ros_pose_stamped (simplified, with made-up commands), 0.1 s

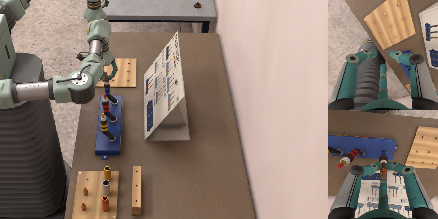R 463 101 197, 4 0 -100, 44 90 2, 13, tips 0 -12 145, 11 8 146, -14 9 147. L 413 329 245, 0 0 -100, 100 0 0, 35, tips 0 26 146, 22 -13 146, -22 -13 146. Base. Camera 627 -1221 1375, 5 69 -72, 100 -3 3
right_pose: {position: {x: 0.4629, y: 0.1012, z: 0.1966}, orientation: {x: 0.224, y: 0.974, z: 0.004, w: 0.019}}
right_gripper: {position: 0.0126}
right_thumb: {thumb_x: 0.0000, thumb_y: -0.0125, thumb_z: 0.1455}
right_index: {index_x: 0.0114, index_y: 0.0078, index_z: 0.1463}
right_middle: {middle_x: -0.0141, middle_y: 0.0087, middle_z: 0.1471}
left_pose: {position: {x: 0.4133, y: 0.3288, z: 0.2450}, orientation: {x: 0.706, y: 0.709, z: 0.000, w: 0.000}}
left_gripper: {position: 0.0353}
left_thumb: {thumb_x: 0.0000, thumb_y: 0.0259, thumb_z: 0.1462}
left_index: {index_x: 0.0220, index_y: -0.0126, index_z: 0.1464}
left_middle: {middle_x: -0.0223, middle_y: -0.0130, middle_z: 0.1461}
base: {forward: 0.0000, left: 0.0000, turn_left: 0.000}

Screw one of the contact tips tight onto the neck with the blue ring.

right_pose: {position: {x: 0.4649, y: 0.1012, z: 0.1943}, orientation: {x: 0.096, y: 0.995, z: -0.001, w: 0.020}}
right_gripper: {position: 0.0165}
right_thumb: {thumb_x: 0.0000, thumb_y: -0.0150, thumb_z: 0.1455}
right_index: {index_x: 0.0140, index_y: 0.0088, index_z: 0.1463}
right_middle: {middle_x: -0.0161, middle_y: 0.0102, middle_z: 0.1471}
left_pose: {position: {x: 0.4132, y: 0.3288, z: 0.2450}, orientation: {x: 0.706, y: 0.709, z: 0.000, w: 0.000}}
left_gripper: {position: 0.0354}
left_thumb: {thumb_x: 0.0000, thumb_y: 0.0253, thumb_z: 0.1462}
left_index: {index_x: 0.0217, index_y: -0.0120, index_z: 0.1458}
left_middle: {middle_x: -0.0227, middle_y: -0.0122, middle_z: 0.1460}
base: {forward: 0.0001, left: -0.0001, turn_left: 0.000}
